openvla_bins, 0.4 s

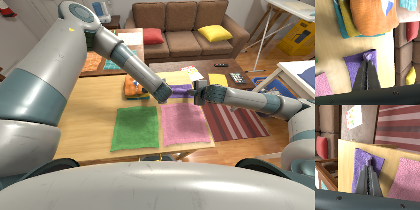R 208 -86 691, -11 -16 98, 4 99 16, 3. L 24 -98 700, 1 -17 99, -8 -98 -17, 4. Base. Head 0 57. Camera 1340, 0 -54 -84

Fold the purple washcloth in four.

128 134 133 135 128 129 1 128 132 132 134 129 128 0 128 128 128 128 128
